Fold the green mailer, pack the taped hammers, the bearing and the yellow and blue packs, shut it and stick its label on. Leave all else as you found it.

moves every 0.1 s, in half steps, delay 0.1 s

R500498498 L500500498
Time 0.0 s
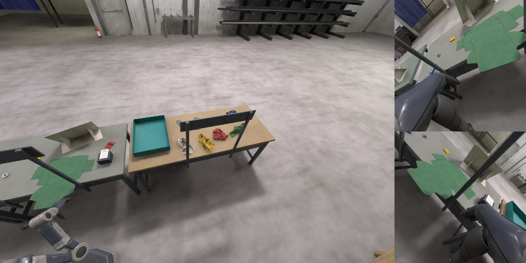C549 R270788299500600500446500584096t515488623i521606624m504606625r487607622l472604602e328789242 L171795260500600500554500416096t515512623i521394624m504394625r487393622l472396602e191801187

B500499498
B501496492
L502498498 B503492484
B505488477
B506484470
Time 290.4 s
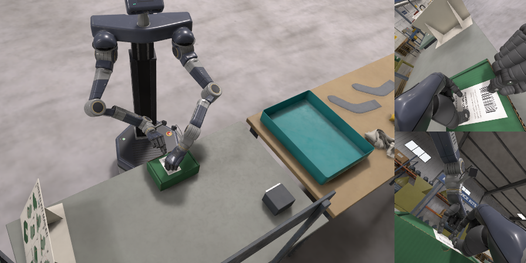C551 R488856502543542420521409463006t515532624i516562625m507544574r490540566l479539560e395819540 L499860482500600499570501571018t515476624i515430625m507456575r490460566l479461560e548808571

hold
hold
Re489516512 Lt502500501
Re473540531
Re466554544
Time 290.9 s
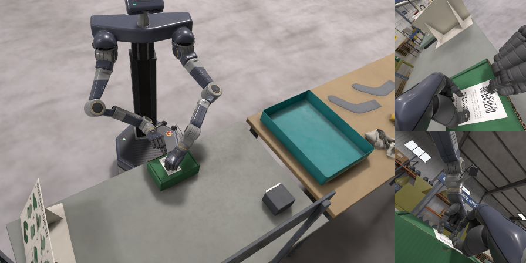C551 R489856502543542420521409463006t515532624i516562625m507544574r490540566l479539560e394820541 L499860482500600499570501571018t515476625i515430626m507456575r490460566l479461560e548808571

Re468556551 Lt502500500
Re473554555
Re479552559 Li499495501
Re487550561
Re493548564 Lt501500500
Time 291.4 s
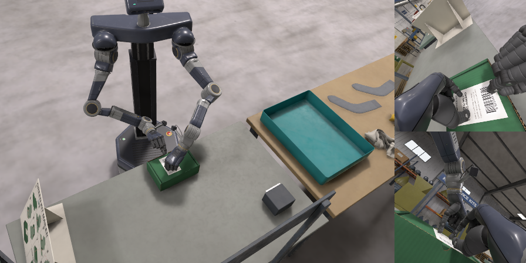C551 R488856502542543420521410463006t515532624i516562625m507544574r490540566l479539560e386835555 L499860482500600499570501571019t515476625i515430626m507456575r490460566l479461560e548808571

Re499544566 Li499495500
Re505540566
R500500500e511536567
Re515534567 Li499496501
Re519530563
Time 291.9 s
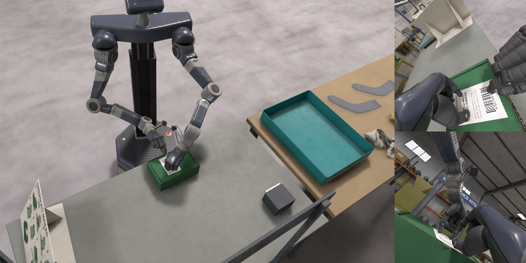C551 R488856502542543420521410463006t515532624i516562625m507544574r490540566l479539560e386847574 L499860482500600499570501571019t515476624i515429625m507456575r490460566l479461560e547808571

Re521524559 Lt500498500i500500501
Re525520555 Lt500493499i501506499m500500498r500500498l500500499
Re526516549 Lt500492498i501508498m500500497r500500497l501500497
Re526512543 Lt500493499i501506499m500500497r500500497
Re524508537 Lt500496500i500501500m500500497r500500497l501500497
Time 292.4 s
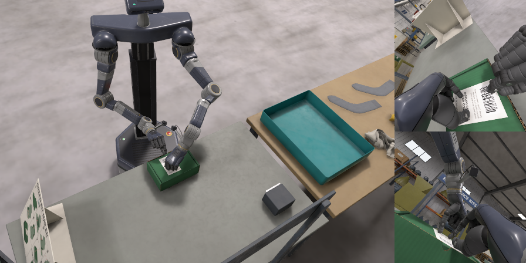C551 R488856502542543420521409463006t515532624i516562625m507544574r490540566l479539560e393854590 L499860482500600499570501571015t515475624i516435624m507456572r490460564l479461558e548808571

Re521506529 Lt500498500m500500497
Re517504523 Li500497501r500499498l500499499
Re515502519 Lt500499500r500499500
Re513502515 Lm500500501l500500501
Li499496501m500500502r500500502
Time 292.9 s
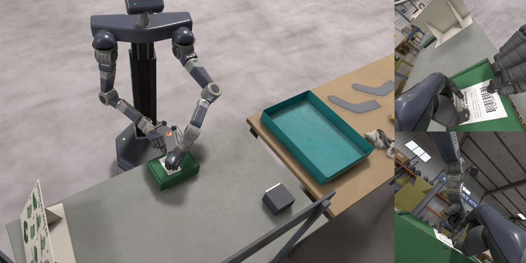C551 R489856502543542420521409463006t515532624i516562625m507544574r490540566l479539560e398855598 L499860482500600499570500571015t516475624i516436624m507456569r490459561l479460555e547807570

Re510502510 Lt499499500l500501502
Lm500500502
Re510500510 Li499495501r500500501
hold
R494500510t500493500i499507500 L496520510
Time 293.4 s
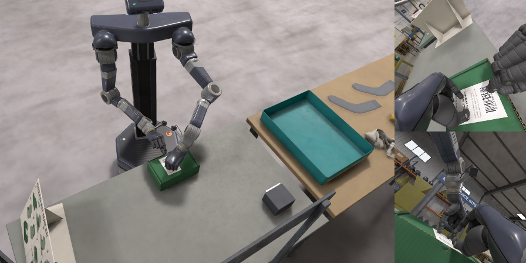C551 R489856502543542420521409463006t515532624i516562625m507544574r490540566l479539560e401855601 L499860482500600499570500571015t515475624i516436624m507456572r490460564l479461558e547807570

R473496531500498500500t500484500i499515500 L485518525
R458492544500494500500t500477500i500522500 L476518541502502500500t501500501r500500501l500500501
R447482529t500483500i500517500e481494561 L469516553t503501501m499500501
R442472507e478494537 L469514553
R440466489e481496521 L472514551
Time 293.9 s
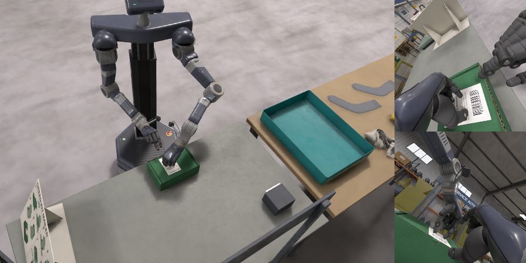C551 R480854508544543421522409463037t515511625i515583626m507544574r490540566l479539560e398855614 L496860488500600499570501571014t513473624i515432625m507456572r490460564l478461558e551809574

R437466479e481496511 L474512541
R443470481e476496501 L475510523
R449470484e468496492 L476510507
R435470481510504502500e468496498 L484510491
R413468478522508509500 L499510476
